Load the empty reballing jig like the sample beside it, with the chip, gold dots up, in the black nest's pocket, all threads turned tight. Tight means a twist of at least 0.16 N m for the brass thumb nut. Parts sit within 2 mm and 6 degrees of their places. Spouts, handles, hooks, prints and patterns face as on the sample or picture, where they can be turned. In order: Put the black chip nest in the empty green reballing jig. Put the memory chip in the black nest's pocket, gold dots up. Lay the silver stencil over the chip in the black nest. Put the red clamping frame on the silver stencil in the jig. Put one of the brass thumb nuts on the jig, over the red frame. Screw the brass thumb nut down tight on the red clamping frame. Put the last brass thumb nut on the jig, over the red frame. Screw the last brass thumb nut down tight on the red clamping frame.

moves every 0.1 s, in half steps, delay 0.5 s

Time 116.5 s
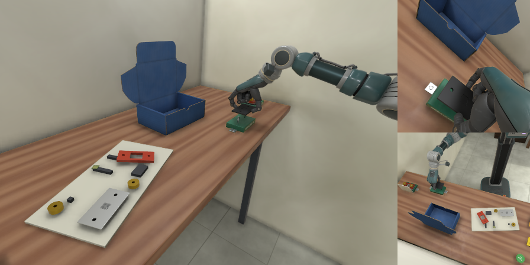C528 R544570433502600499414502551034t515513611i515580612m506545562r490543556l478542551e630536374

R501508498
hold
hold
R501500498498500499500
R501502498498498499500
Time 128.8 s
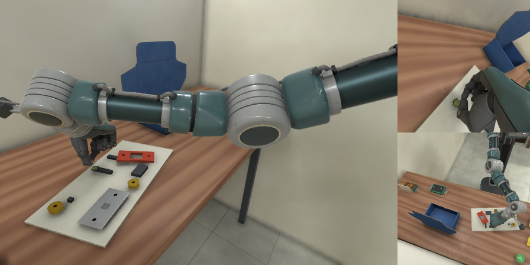C528 R441578355500600500498500600000t517537606i519555607m507543569r490541561l479540555e526533330

Rl501499501
Rr500499501
Rr500499501
hold
hold
R503514497500496500500
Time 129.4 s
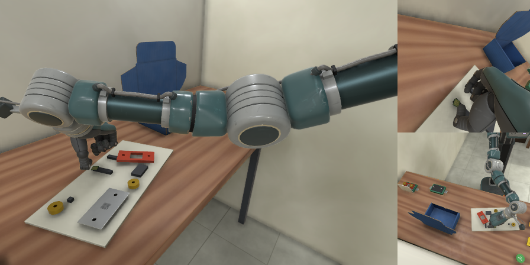C528 R441578355500600500498500600013t517527606i517567608m507543574r490540566l479539559e526533330

R506530496500494500500
R506536496500494500500
R503524497
R503512497
R503504497
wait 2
Rt500505500i501495500
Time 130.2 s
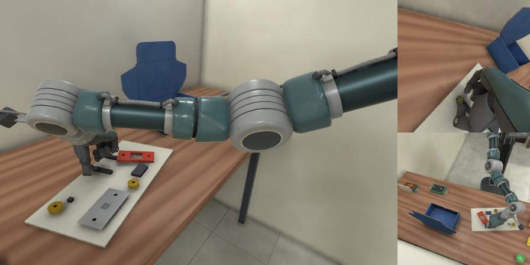C528 R441583355500600500495500600013t517527606i517567608m507543574r490540566l479539559e527535330

hold
Ri501495500
Rt500502500i500495500
Ri500495500
Rt500502500i500499500
Rt500503500i500500499
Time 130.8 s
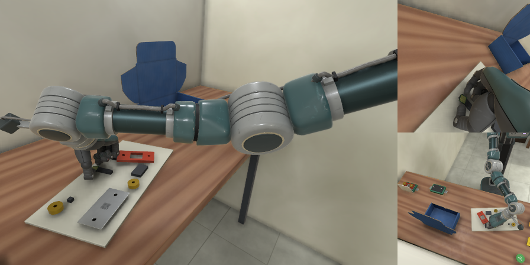C528 R441584355500600500495500600010t517529606i518564608m507543574r490540566l479539559e527536330

Rt500504500
Rt500504500
Rt500499499i500498499
Rt501501498i501495498m500500499r500500498l500500499
Rm500500497r500500497l500500497
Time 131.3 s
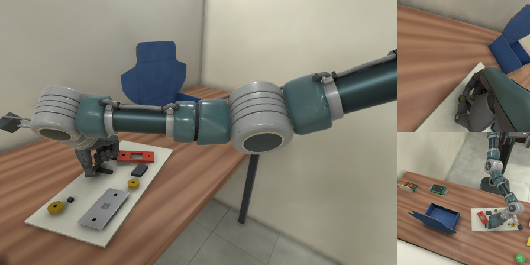C528 R441584355500600500495500600003t517533607i518560609m507543574r490540566l479539559e527535330

R501498496i501495498
Rt500502499m500500497r500500497
Rm500500497r500500497l501501498
Rm500500497l501501498
Rm500500497r500500497l501501498
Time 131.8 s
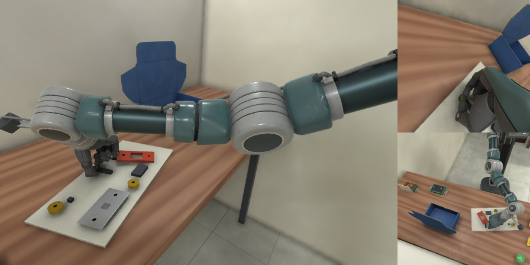C528 R441584355500600500495500600002t518535606i518560608m507543573r490540564l479539558e527535330

Rt500503499m500500497l500500498
R503496499
R503492499m500501498r500501498l500501498
R503486499
R503482499
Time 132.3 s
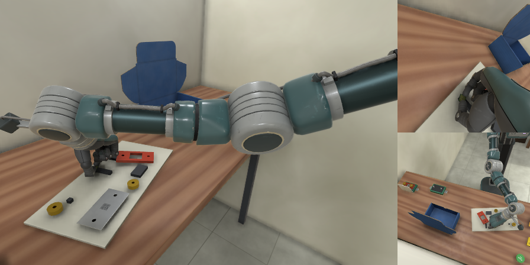C528 R441584355500600500495500600002t518534606i518559608m507543568r490540560l479540555e527535330

R503474499m500500499r499501499
R503470497
R501478496
R503490499
R503498499
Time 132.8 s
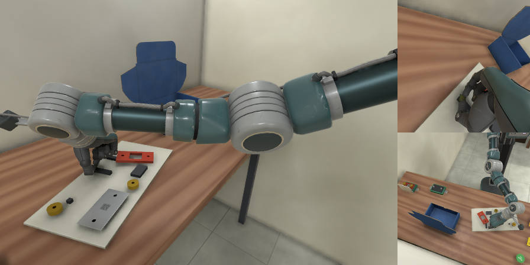C528 R441582355500600500494500600002t518534606i518559608m507544565r491541558l479541552e527535330

hold
hold
R509474503500496500500
R521450513500490500500
R542436531500486500500
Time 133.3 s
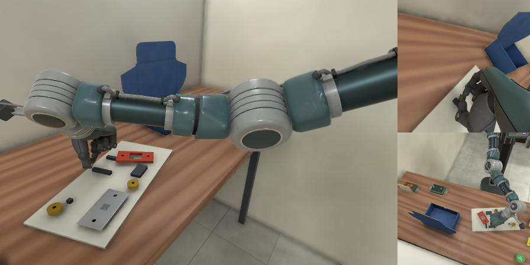C528 R441578355500600500494500600002t518534606i518559608m507544564r490542557l479542552e527534331

R565440547498482499500e555526577
R579448560498480499500
R584458565498480499500
R588468567498480499500
R588474567500480500500
R589480567500480500500
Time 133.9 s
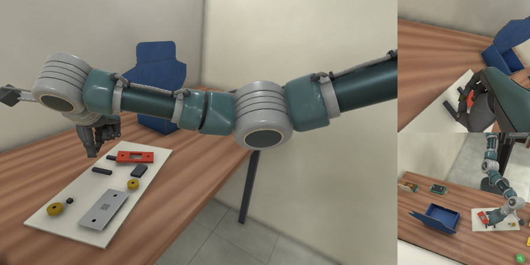C528 R445570358500600500489500599002t518534606i518559608m507544564r490542557l479542552e531537337

R589484569498480499500
R591488570498480499500e599500564
R591490570497480501500e604494562
R591494570497480501500
R591496570498480499500
